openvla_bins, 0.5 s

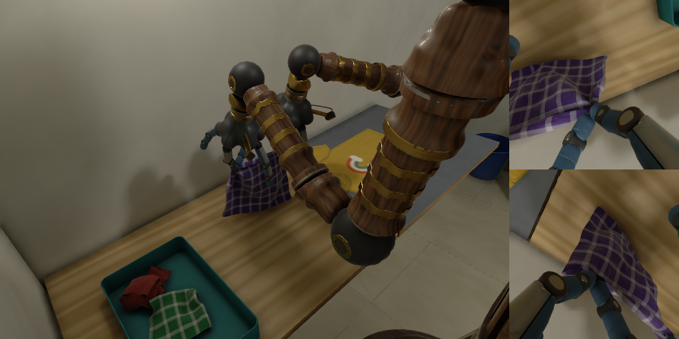R 89 -84 1039, -12 66 74, -85 31 -42, 0, tips 0 -11 181, 116 0 177, 0 7 181, -116 0 177. L -54 -18 963, -13 66 74, -52 59 -61, 0, tips 0 7 180, 116 0 177, 1 -11 180, -116 0 177. Base. Camera 778, -8 -82 -57

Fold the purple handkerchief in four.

122 94 151 142 120 137 1 128 128 128 128 128 128 128 128 128 128 128 128 127 98 143 141 124 141 0 128 128 128 128 128 128 128 128 128 128 128 128 128 128 128
